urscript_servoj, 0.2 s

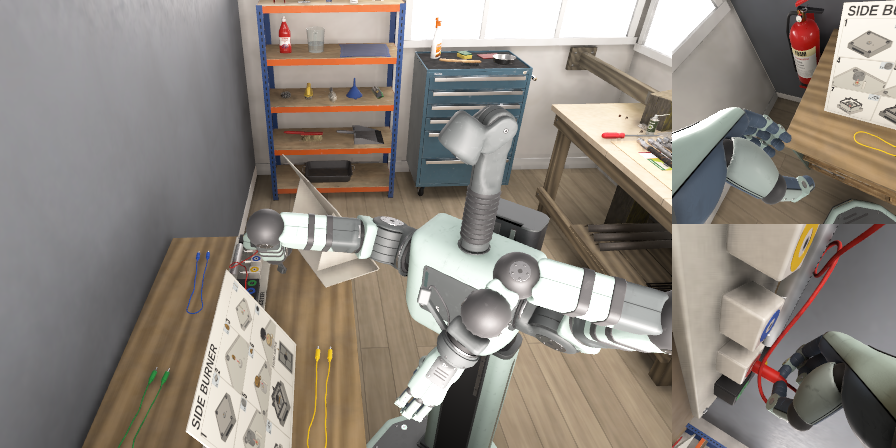R joints 110 35 -53 116 28 44 2, 87 -714 931, -67 -61 -42, 67 -74 2, 0, tips 13 30 90, 16 44 92, 6 38 52, -9 36 47. L joints 148 39 74 116 66 -29 15, 410 82 1169, -23 -44 -87, -94 -12 31, 44, tips 12 -11 104, 17 -67 105, 3 -68 105, -11 -68 102. Torso joints 721. Base. Camera 881 337 1839, -63 -55 -55, -66 75 -1
servoj([1.9273, 0.6129, -0.9265, 2.0229, 0.4881, 0.7650, 0.0416]) # right
rq_move(255) # right
set_thumb([0.013, 0.030, 0.090]) # right
set_index([0.016, 0.044, 0.092]) # right
set_middle([0.006, 0.038, 0.052]) # right
set_ring([-0.009, 0.036, 0.047]) # right
servoj([2.5822, 0.6767, 1.2946, 2.0234, 1.1545, -0.5107, 0.2691]) # left
rq_move(117) # left
set_thumb([0.012, -0.011, 0.104]) # left
set_index([0.017, -0.067, 0.105]) # left
set_middle([0.003, -0.068, 0.105]) # left
set_ring([-0.011, -0.068, 0.102]) # left
set_torso([0.721])
set_base([0.000, 0.000, 0.0000])

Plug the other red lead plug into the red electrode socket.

servoj([1.9203, 0.6087, -0.9195, 2.0310, 0.5161, 0.7710, 0.0596]) # right
set_thumb([0.016, 0.043, 0.083]) # right
set_index([0.019, 0.032, 0.084]) # right
set_middle([0.006, 0.038, 0.053]) # right
servoj([2.5843, 0.6787, 1.2948, 2.0232, 1.1558, -0.5125, 0.2679]) # left
rq_move(116) # left
set_thumb([0.013, -0.011, 0.104]) # left
set_ring([-0.010, -0.068, 0.102]) # left
set_base([0.000, 0.000, 0.0004])
